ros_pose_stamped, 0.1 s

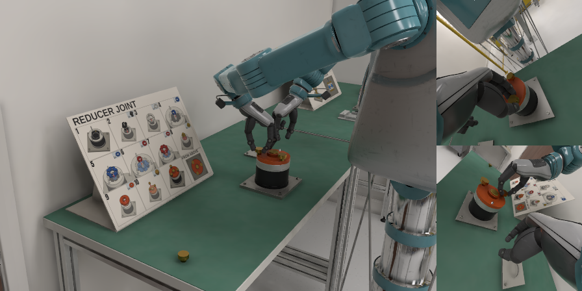R 491 -80 104, 0 0 -100, 26 97 0, 10, tips 16 29 124, 15 65 126, 7 43 74. L 440 93 121, -1 -1 -100, 85 53 -1, 18, tips 15 -30 124, 24 -62 125, 7 -63 125. Base. Camera -363 1022 589, 68 -64 -36, -68 -73 3
right_pose: {position: {x: 0.4911, y: -0.0801, z: 0.1039}, orientation: {x: -0.129, y: -0.992, z: 0.000, w: 0.001}}
right_gripper: {position: 0.0104}
right_thumb: {thumb_x: 0.0155, thumb_y: 0.0286, thumb_z: 0.1242}
right_index: {index_x: 0.0154, index_y: 0.0647, index_z: 0.1256}
right_middle: {middle_x: 0.0066, middle_y: 0.0433, middle_z: 0.0743}
left_pose: {position: {x: 0.4398, y: 0.0933, z: 0.1208}, orientation: {x: -0.483, y: -0.876, z: 0.004, w: 0.001}}
left_gripper: {position: 0.0176}
left_thumb: {thumb_x: 0.0148, thumb_y: -0.0296, thumb_z: 0.1240}
left_index: {index_x: 0.0238, index_y: -0.0618, index_z: 0.1247}
left_middle: {middle_x: 0.0066, middle_y: -0.0625, middle_z: 0.1250}
base: {forward: 0.0000, left: 0.0000, turn_left: 0.000}

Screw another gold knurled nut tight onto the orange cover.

right_pose: {position: {x: 0.4906, y: -0.0802, z: 0.1042}, orientation: {x: -0.129, y: -0.992, z: 0.000, w: 0.001}}
right_gripper: {position: 0.0106}
right_thumb: {thumb_x: 0.0156, thumb_y: 0.0280, thumb_z: 0.1242}
right_index: {index_x: 0.0153, index_y: 0.0654, index_z: 0.1247}
right_middle: {middle_x: 0.0066, middle_y: 0.0434, middle_z: 0.0745}
left_pose: {position: {x: 0.4396, y: 0.0933, z: 0.1210}, orientation: {x: -0.551, y: -0.835, z: -0.001, w: 0.000}}
left_gripper: {position: 0.0191}
left_thumb: {thumb_x: 0.0145, thumb_y: -0.0290, thumb_z: 0.1238}
left_index: {index_x: 0.0237, index_y: -0.0633, index_z: 0.1247}
left_middle: {middle_x: 0.0065, middle_y: -0.0640, middle_z: 0.1249}
